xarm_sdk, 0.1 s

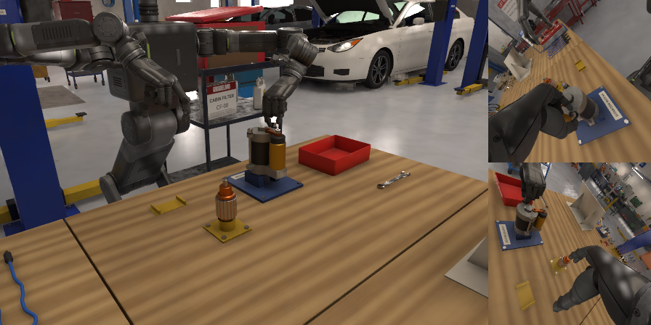R 403 -244 1081, 0 0 -100, 86 50 0, 93, tips 15 -7 124, 23 101 125, 6 101 126, -10 40 66, -21 39 60. L 470 100 998, 0 0 -100, 8 100 0, 10, tips 15 -29 124, 15 -65 125, 6 -43 74, -10 -41 66, -21 -39 60. Base. Camera 1148 -737 1312, -64 66 -39, 72 69 -2
right.set_servo_cartesian([403.3, -243.8, 1081.0, -179.9, -0.2, 120.2])
right.set_gripper_position(827)
right.move_thumb(15.0, -7.2, 124.5)
right.move_index(23.4, 101.2, 125.2)
right.move_middle(6.0, 101.0, 125.6)
right.move_ring(-9.8, 40.4, 66.1)
right.move_little(-21.3, 39.1, 59.7)
left.set_servo_cartesian([470.1, 99.8, 997.9, -179.8, -0.1, 175.3])
left.set_gripper_position(88)
left.move_thumb(15.3, -29.4, 123.9)
left.move_index(15.2, -65.4, 125.2)
left.move_middle(5.9, -43.1, 73.5)
left.move_ring(-10.0, -40.6, 66.0)
left.move_little(-21.2, -38.7, 59.7)
base.move(0.0, 0.0, 0.0)

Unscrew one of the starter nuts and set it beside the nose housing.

right.set_servo_cartesian([403.5, -244.1, 1081.0, -179.9, -0.3, 120.2])
right.set_gripper_position(825)
right.move_thumb(15.0, -7.6, 123.8)
right.move_index(23.4, 101.4, 125.2)
right.move_middle(6.0, 100.6, 125.6)
right.move_ring(-10.1, 40.3, 66.6)
right.move_little(-21.0, 39.1, 60.2)
left.set_servo_cartesian([470.4, 98.9, 998.5, -179.8, 0.0, 146.8])
left.set_gripper_position(50)
left.move_thumb(15.3, -32.9, 123.9)
left.move_index(15.2, -61.9, 125.2)
left.move_middle(5.8, -43.3, 73.8)
left.move_ring(-10.0, -40.7, 66.0)
left.move_little(-20.9, -38.6, 59.8)
base.move(-0.2, 0.1, 0.0)
